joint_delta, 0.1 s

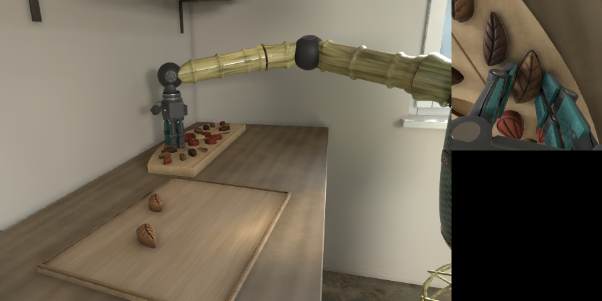R joints 104 35 66 65 108 81 -19, 948 -317 46, 0 1 -100, 71 -71 0, 37. Torso joints 479. Base. Camera 465 766 362, 25 -92 -29, -97 -26 -2

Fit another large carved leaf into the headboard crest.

R505499501499502506499509
